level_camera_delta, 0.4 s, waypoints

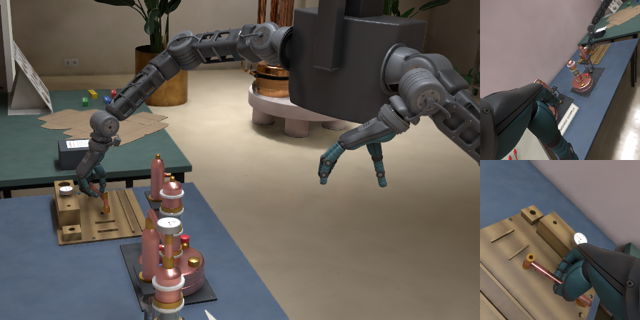R -416 793 1792, 29 94 18, -81 34 -48, 8, tips 15 37 123, 23 60 125, 6 60 125, -10 43 56. L 254 454 1148, 0 100 0, 99 0 -16, 96, tips 15 12 123, 21 -106 124, 4 -106 125, -13 -107 122. Base. Camera 851, 2 35 94, 100 -5 0

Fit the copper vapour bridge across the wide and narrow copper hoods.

R559387403500505501492t501512496i499494498m499494497r500500500 L500500500 B500500500
